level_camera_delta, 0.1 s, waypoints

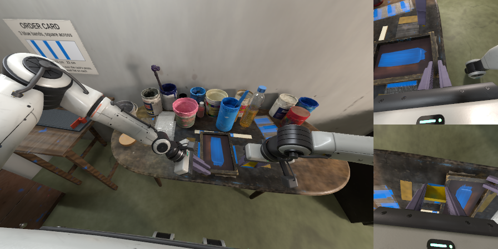R 259 494 235, 3 97 24, -99 0 12, 51. L 87 534 226, 68 74 -5, -8 0 -100, 14. Base. Head 6 47. Camera 589, 0 73 68, 100 0 0

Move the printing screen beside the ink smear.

R506506489501500500490 L456501506500500500486 B500500500 E501500
